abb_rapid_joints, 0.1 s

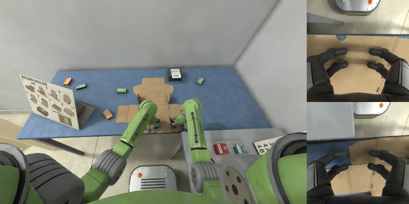R joints 3 -34 66 65 46 -119 -51, 411 -188 17, 0 10 -99, 1 99 10, 46, tips 19 -31 130, 18 31 130, -18 31 130, -18 -32 130. L joints -29 -22 65 49 36 -112 -26, 418 13 0, 0 0 -100, 1 100 0, 46, tips 19 31 130, 18 -31 130, -18 -31 130, -18 31 130. Torso joints 745. Base. Head -2 56. Camera 100 -2 780, 56 -2 -83, -3 -100 0
T_ROB_R: MoveAbsJ [2.8,-34.4,66.2,64.6,46.3,-119.2,-50.9], vmax, fine, tool0;
T_ROB_R: g_MoveTo 45.8;
T_ROB_R: Set_thumb [18.6,-30.8,130.4];
T_ROB_R: Set_index [18.4,31.0,130.3];
T_ROB_R: Set_middle [-18.4,31.0,130.3];
T_ROB_R: Set_ring [-18.4,-31.6,130.5];
T_ROB_L: MoveAbsJ [-28.6,-21.9,65.1,48.6,36.4,-111.8,-25.5], vmax, fine, tool0;
T_ROB_L: g_MoveTo 45.8;
T_ROB_L: Set_thumb [18.6,31.1,129.9];
T_ROB_L: Set_index [18.4,-30.7,129.5];
T_ROB_L: Set_middle [-18.4,-30.6,129.6];
T_ROB_L: Set_ring [-18.4,30.8,129.6];
Set_torso [744.6];
Set_base [0.0,0.0,0.0];
Set_head [-1.9,56.0];

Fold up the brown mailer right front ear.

T_ROB_R: MoveAbsJ [2.9,-34.0,66.2,64.3,46.4,-119.3,-50.9], vmax, fine, tool0;
T_ROB_R: Set_thumb [18.5,-31.3,130.9];
T_ROB_R: Set_index [18.4,31.1,130.3];
T_ROB_R: Set_middle [-18.4,31.1,130.3];
T_ROB_R: Set_ring [-18.4,-31.4,130.4];
T_ROB_L: MoveAbsJ [-28.5,-21.4,64.1,48.1,36.1,-110.9,-26.0], vmax, fine, tool0;
T_ROB_L: g_MoveTo 48.0;
T_ROB_L: Set_thumb [17.6,31.0,132.0];
T_ROB_L: Set_index [18.4,-32.8,132.5];
T_ROB_L: Set_middle [-18.4,-32.6,132.7];
T_ROB_L: Set_ring [-18.4,31.7,132.6];
Set_base [0.0,-0.1,0.0];
